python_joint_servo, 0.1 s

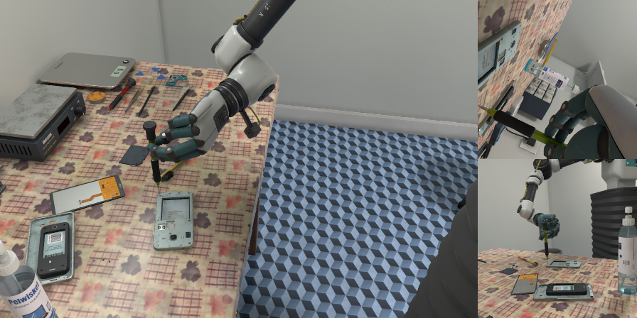R joints -51 73 70 -136 -55 128, 295 -573 129, 86 -45 -23, 47 88 0, 4, tips 15 37 124, 24 56 125, 6 57 125, -10 37 58, -21 40 53. Torso joints 401. Camera 508 -36 577, -45 -62 -65, -82 58 1
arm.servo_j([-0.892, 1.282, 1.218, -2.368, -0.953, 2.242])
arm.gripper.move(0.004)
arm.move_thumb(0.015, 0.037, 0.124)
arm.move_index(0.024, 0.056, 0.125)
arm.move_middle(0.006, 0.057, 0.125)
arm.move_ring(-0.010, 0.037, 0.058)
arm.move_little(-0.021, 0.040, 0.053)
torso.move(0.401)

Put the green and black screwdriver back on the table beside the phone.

arm.servo_j([-0.959, 1.286, 1.312, -2.106, -0.893, 2.061])
arm.gripper.move(0.000)
arm.move_thumb(0.018, 0.064, 0.112)
arm.move_index(0.021, 0.044, 0.120)
arm.move_middle(0.005, 0.042, 0.117)
arm.move_little(-0.021, 0.041, 0.053)
